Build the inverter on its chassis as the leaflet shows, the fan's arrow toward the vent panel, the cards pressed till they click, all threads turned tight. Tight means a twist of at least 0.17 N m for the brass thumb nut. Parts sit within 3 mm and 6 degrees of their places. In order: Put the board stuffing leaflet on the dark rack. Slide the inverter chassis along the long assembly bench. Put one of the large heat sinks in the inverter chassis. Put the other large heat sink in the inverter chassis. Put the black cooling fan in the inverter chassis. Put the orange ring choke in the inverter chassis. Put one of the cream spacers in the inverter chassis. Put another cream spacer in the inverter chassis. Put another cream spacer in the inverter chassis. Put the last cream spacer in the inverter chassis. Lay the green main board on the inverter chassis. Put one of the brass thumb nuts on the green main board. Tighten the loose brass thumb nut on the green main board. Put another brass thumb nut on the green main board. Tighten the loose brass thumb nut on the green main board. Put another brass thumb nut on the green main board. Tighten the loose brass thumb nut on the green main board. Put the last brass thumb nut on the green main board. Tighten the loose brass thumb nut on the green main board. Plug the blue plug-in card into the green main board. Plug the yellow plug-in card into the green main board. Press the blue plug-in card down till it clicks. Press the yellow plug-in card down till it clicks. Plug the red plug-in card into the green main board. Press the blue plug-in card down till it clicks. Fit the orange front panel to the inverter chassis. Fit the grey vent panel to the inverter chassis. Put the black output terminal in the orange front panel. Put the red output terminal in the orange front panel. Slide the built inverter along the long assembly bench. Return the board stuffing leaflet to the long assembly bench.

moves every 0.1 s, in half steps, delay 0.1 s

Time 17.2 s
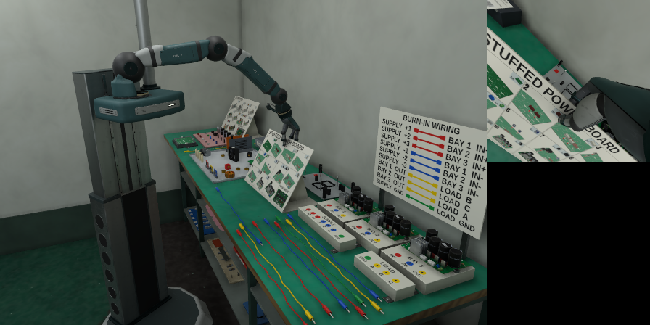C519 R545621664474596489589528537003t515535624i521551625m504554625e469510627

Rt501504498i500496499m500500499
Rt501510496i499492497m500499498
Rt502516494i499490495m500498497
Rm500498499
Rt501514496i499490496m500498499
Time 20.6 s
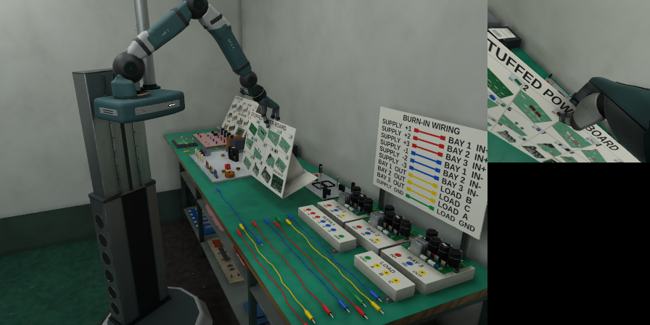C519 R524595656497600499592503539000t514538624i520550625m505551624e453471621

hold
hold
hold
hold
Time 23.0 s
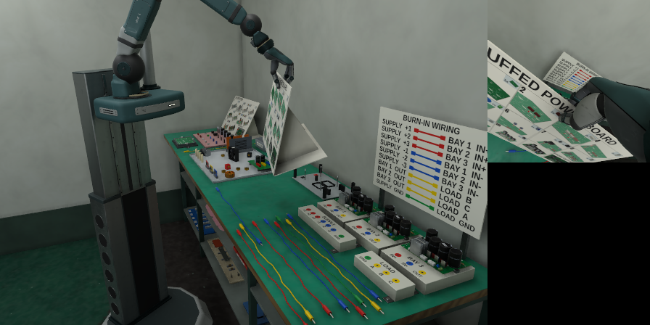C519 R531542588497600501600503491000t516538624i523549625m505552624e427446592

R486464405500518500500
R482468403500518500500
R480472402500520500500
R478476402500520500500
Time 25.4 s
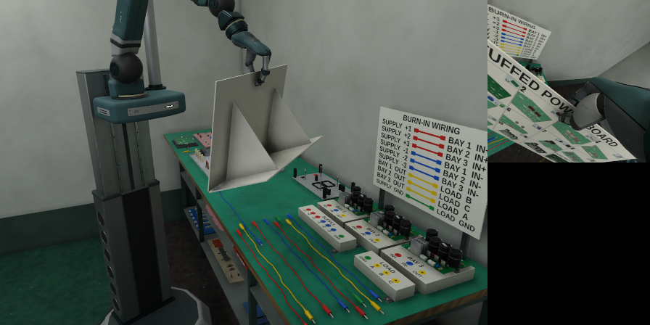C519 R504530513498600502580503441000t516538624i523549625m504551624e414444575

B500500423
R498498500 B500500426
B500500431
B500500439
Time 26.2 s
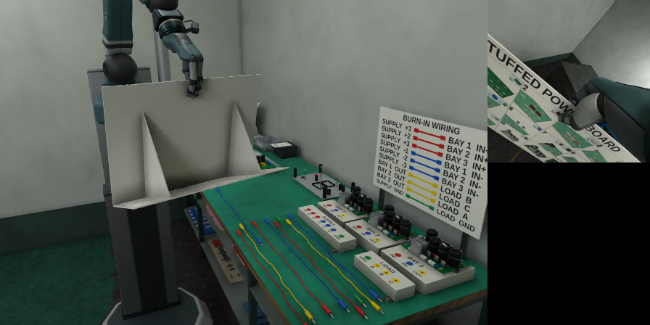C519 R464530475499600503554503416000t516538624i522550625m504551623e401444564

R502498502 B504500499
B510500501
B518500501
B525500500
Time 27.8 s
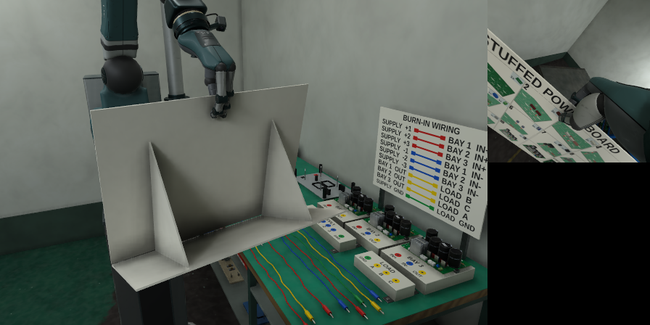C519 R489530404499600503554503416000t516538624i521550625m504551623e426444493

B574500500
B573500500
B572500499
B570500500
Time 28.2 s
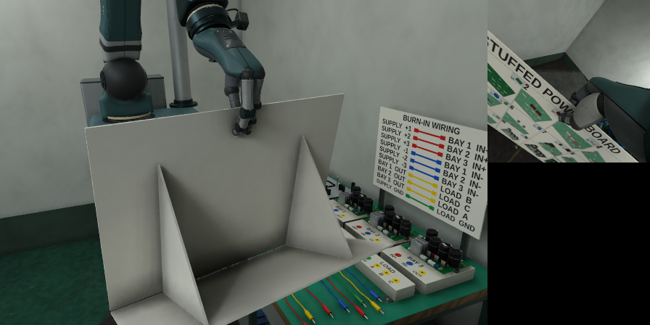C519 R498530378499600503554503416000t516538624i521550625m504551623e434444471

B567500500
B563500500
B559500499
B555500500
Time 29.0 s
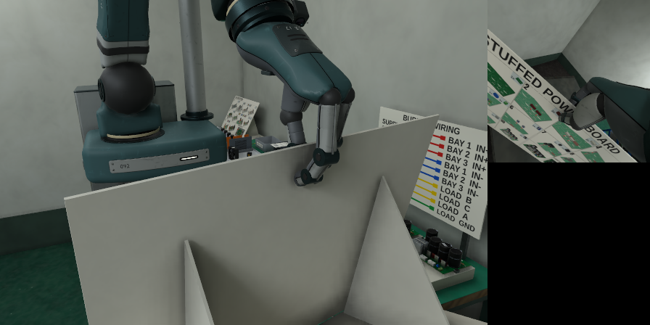C519 R514530332499600503554504416000t516538624i521550625m504551623e450444424

B523500500
B516500500
B509500500
hold
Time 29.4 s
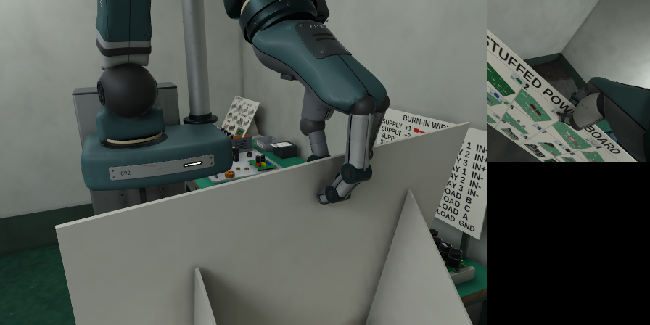C519 R517530324499600503554503416000t516538624i521550625m504551623e454444414

hold
hold
hold
Rt502524490i498481491m501492496
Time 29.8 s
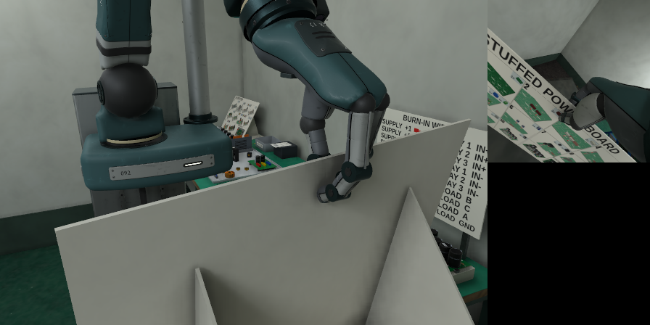C519 R517530324499600503554503416000t516538624i521550625m504551623e454444414

hold
hold
hold
R509504487
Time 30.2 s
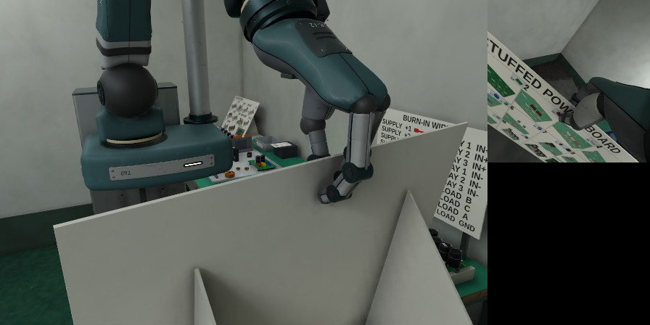C519 R517530324499600503554503416000t515538624i520550625m504551624e454444414

R520510471
R524520464
R522526465
R518530473
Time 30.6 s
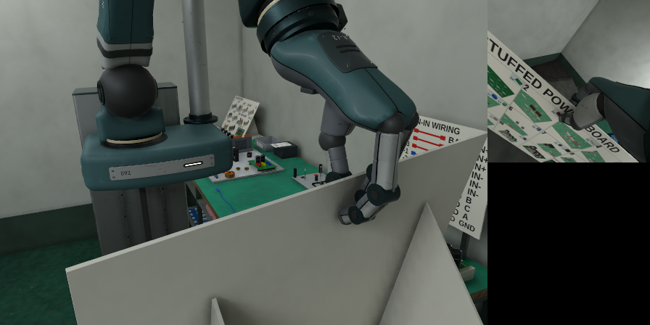C519 R521534317498600504554504416000t515538624i520550625m504551624e459448407

R511530483
R507526490
R502520494
hold
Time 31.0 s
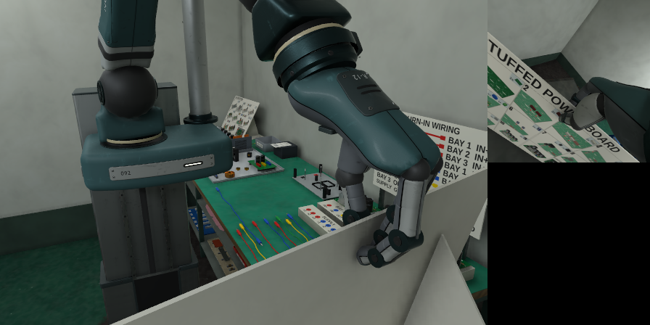C519 R523540314499600503554504416000t515538624i520549625m504551624e461450403

R500502500
R500498500
hold
hold
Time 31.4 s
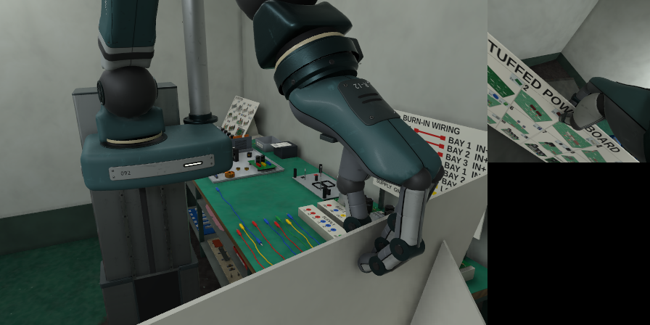C519 R523541314499600503554503416000t515538624i520549625m504551624e461451402

R498500500
R498502500
R500506500
R500508500
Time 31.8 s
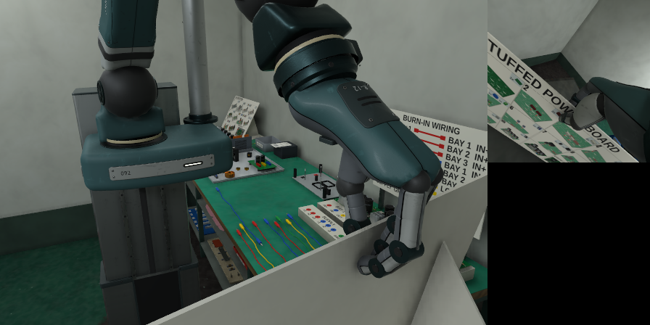C519 R523541314499600503554503416000t515538624i520549625m504551624e462451402

R500508502
R498506502
R498506500
R498508500
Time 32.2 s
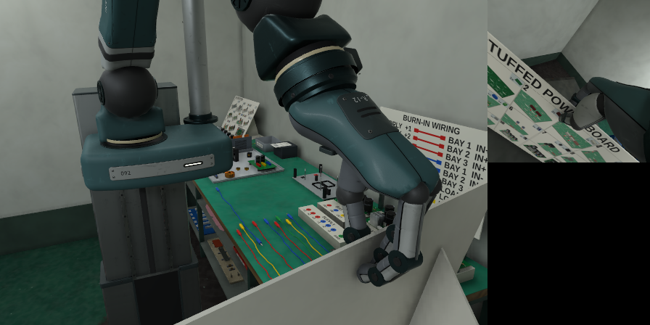C519 R523544314499600503554503416000t515538624i520549625m504551624e462451402

R500508500
R500508500
R500508500
R498508502
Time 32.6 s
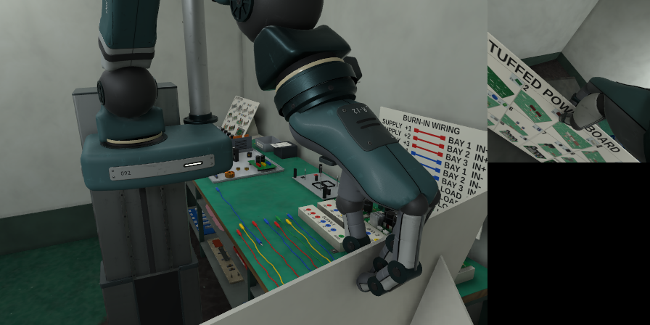C519 R523545314499600503554503416000t515538624i520549625m504551624e462452401

R498506502
R500506500
R500508500
R500510500
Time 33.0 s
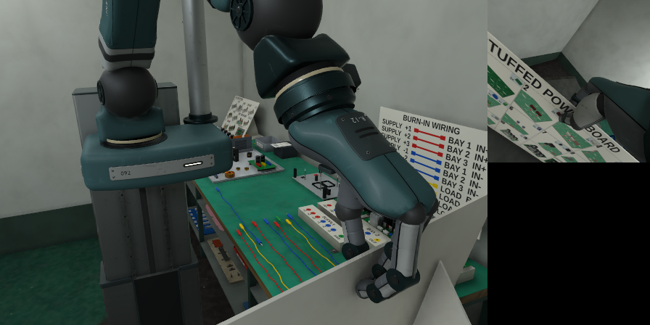C519 R523547314499600503554503416000t515538624i520549625m504551624e463452401

R498514502
R498498500
hold
R500500500
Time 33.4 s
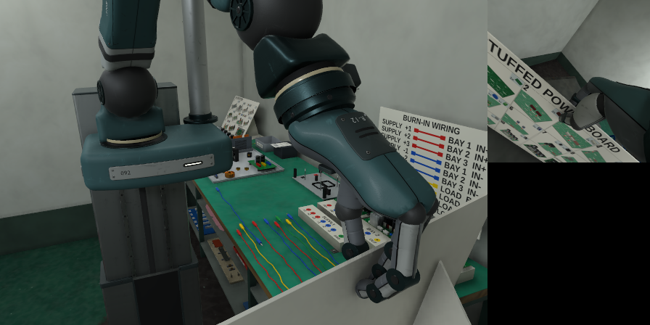C519 R523547314499600503554503416000t515538624i520550625m504551624e463452400

hold
hold
hold
R507504488504500504500
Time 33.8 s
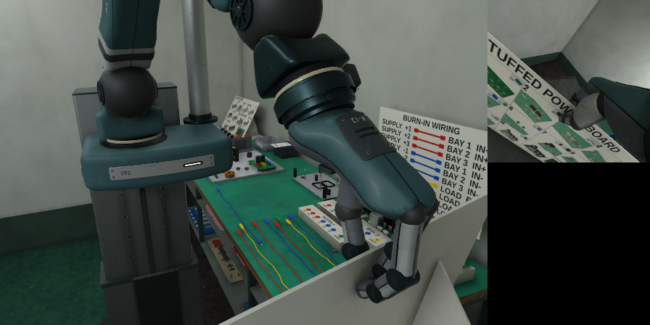C519 R523547314499600503554503416000t515538624i520550625m504551624e463452400

R514510475510500507500
R520514465511500509500
R522518463512500507500
R522520463512500507500
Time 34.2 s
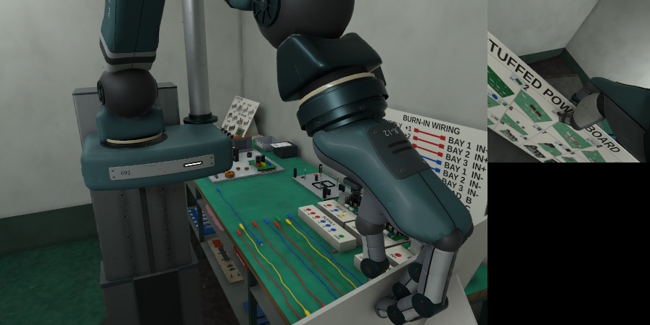C519 R527548309494599510554511416000t515538624i520550625m504551624e466456395

R522520465512500507500
R522520465510500507500
R522520465510500507500
R518520467510500507500
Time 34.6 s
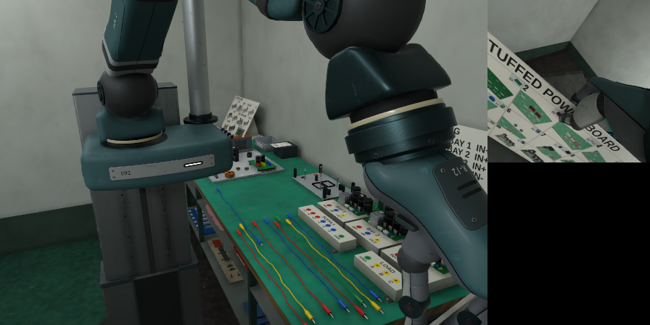C519 R532552301489598519552522418000t515538624i520550625m504551624e473469384

R514518473508500505500
R509514481506500504500t502524490i499482491
R505510486
R503506492
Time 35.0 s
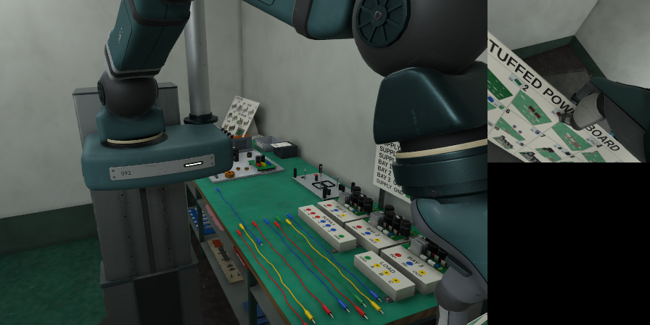C519 R535555297485596523552528419000t515537624i521549625m504551624e477478379

R500504496500500500500
hold
hold
hold
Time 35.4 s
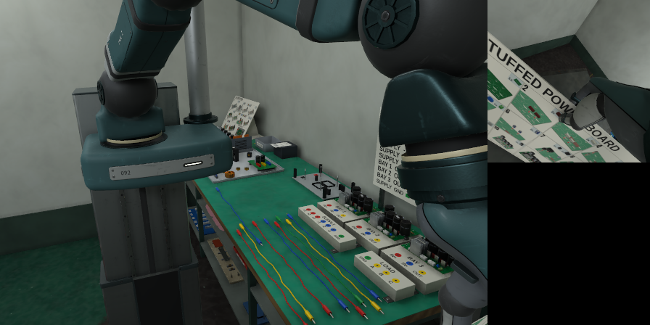C519 R535555297485596524552528419000t515537624i522549625m504551624e477479378

R500500498500500500500
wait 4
R500498500
hold
hold
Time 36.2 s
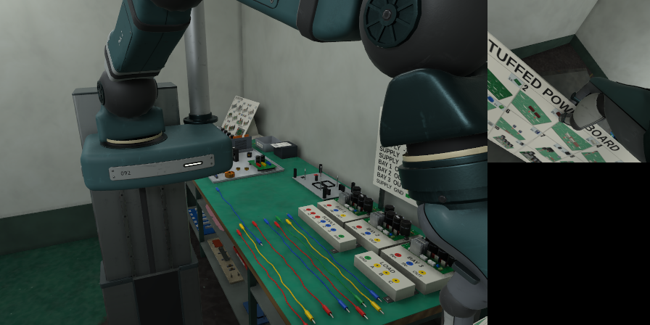C519 R534555296485596524552528419000t515538624i522549625m504551624e477479378

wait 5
Rt502521492i497485493m501494497
Rt501509497i499494497m500497498
Rt500499500i500501500m500501500
Rt499497500i499503500m499503500
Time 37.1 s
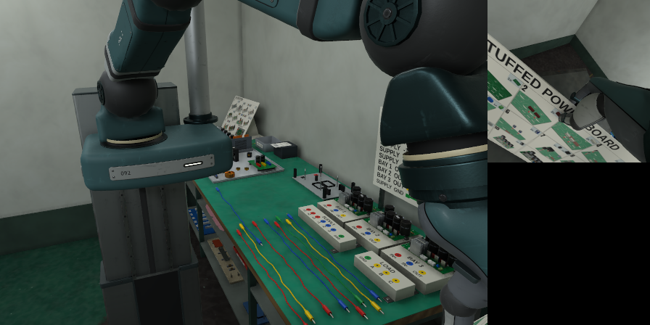C519 R535555296485596524552528419000t516537624i523549625m505551624e477479378

Rt499495500i500504500m500504500
Rt500486500i501519500m500515500
Rt500488500i499520499m500515501
Rt500493500i498514500
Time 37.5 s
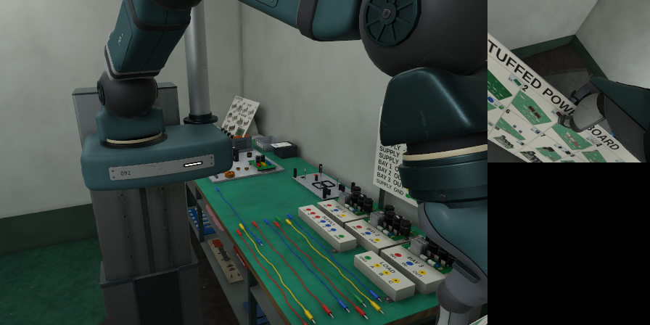C519 R535555297485596524552528419017t515529624i523561626m504561624e477479378

Ri498504500
hold
hold
Ri500499500
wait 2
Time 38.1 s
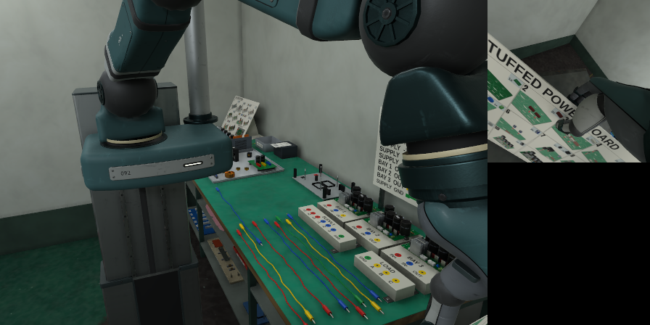C519 R535555297485596524552528419029t515524624i521569625m504569625e477479378

R502484496t500491500i500510500m500510500
R507466490t500489500i500511500m500512500
R509450487i500510500m500510500
R509442489
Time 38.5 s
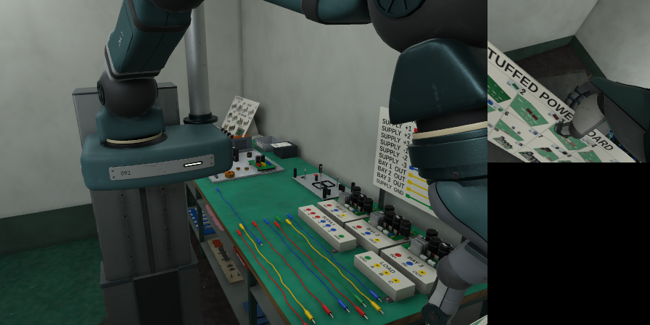C519 R536548295485596524552528419049t515515624i521579626m504579625e477480378

R506428498498498500500
R505420516496498498500
R498436554494496496500
R490464590494492496500
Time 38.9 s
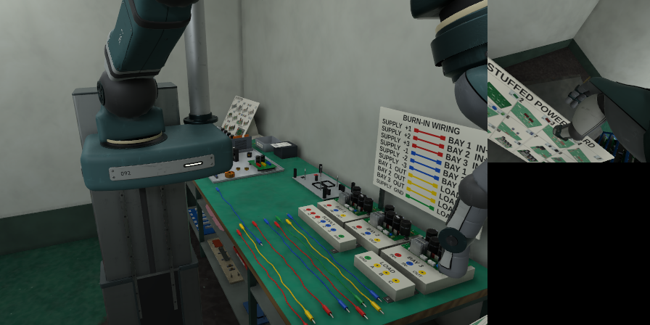C519 R537535296486597522553526419051t515514624i521580626m504580625e477478379

R485482609494490496500
R485488613492490495500
R485492613492490495500
R485492613494490496500
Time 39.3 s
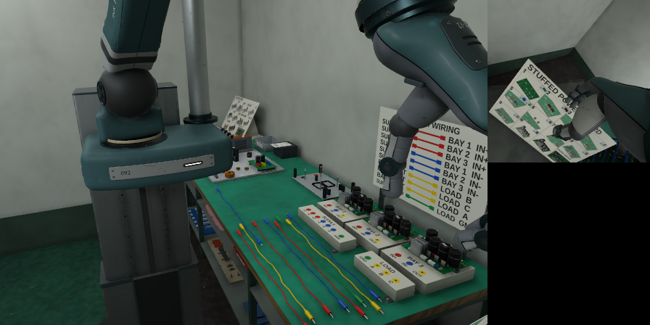C519 R534531319489598515559519422052t515514624i521580626m504580625e469457397

R487490613494488496500
R487490613494488496500
R486492615494486494500
R486492615494486494500
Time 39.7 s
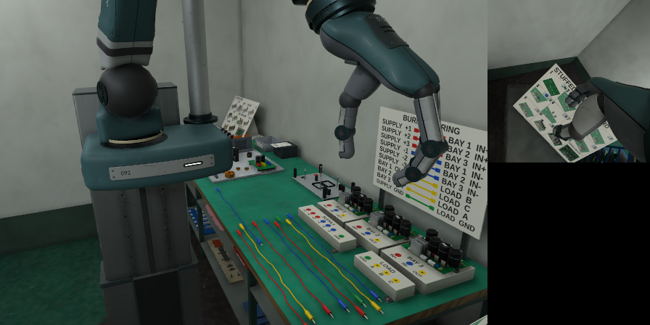C519 R531529342492599509567512427052t515514624i521580626m504580625e459445415

R487490611494484494500
R489490609496484496500
R492492596496484496500
R493494580498488496500
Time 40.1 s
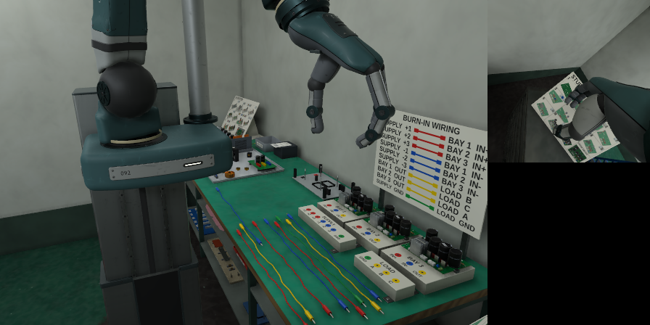C519 R528527367496600502576505435052t515514624i521580626m504580625e444439434

R496496558498490498500
R499498538500494498500
R501498520
hold
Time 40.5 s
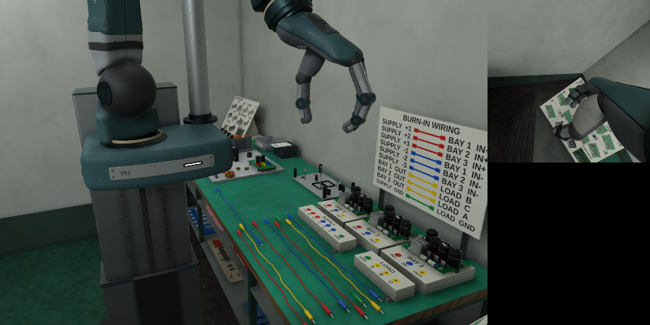C519 R527527375498600501579503439052t515514624i521580626m504580625e439439438

hold
hold
hold
B498500500
B493500500
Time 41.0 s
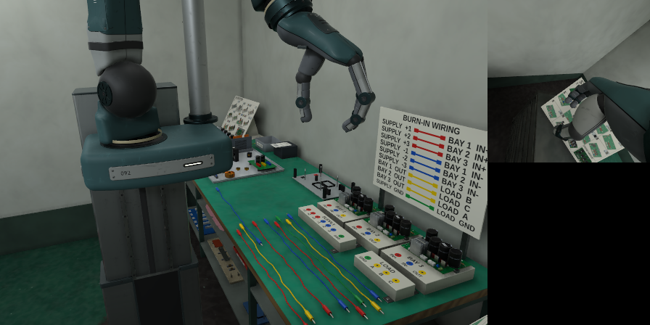C519 R527526376498600502579503439052t515514624i521580626m504580625e438439439

B487500500
B481500499
B476500499
B470500499
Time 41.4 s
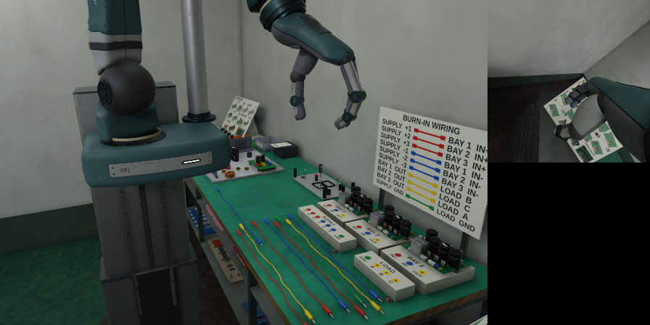C519 R525526381498600502579503439052t515514624i521580626m504580625e437439443

B465500499
B460500499
B455500498
B451500498
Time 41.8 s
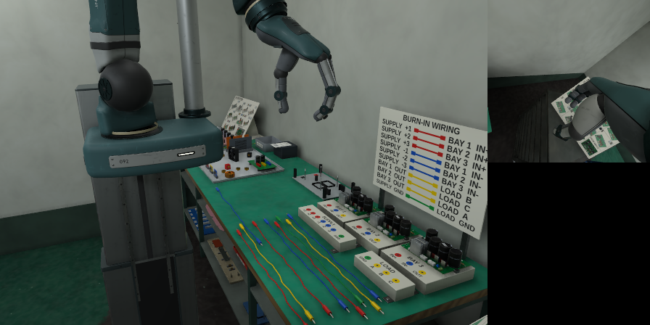C519 R520527395498600502579503439052t515514624i521580626m504580625e432439457

B447500498
B443500498
B439500498
B435500498
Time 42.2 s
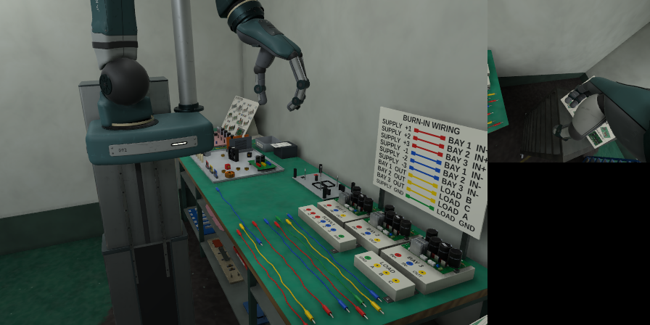C519 R511527419498600502579503438052t515514624i521580626m504580625e423439484

B432500498
B430500498
R500500500 B428500498
B426500498
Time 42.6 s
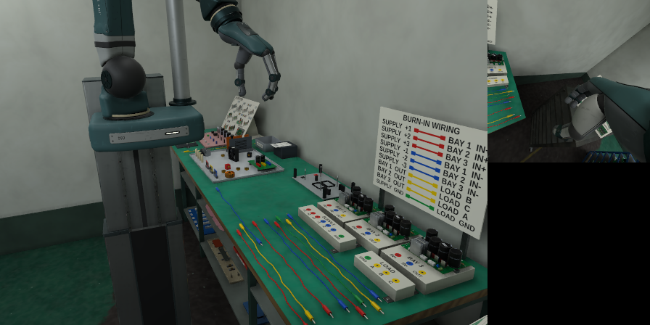C519 R502526443498600502578503438052t515514624i521580626m504580625e416439504

B425500497
B424500497
B424500497
B423500497
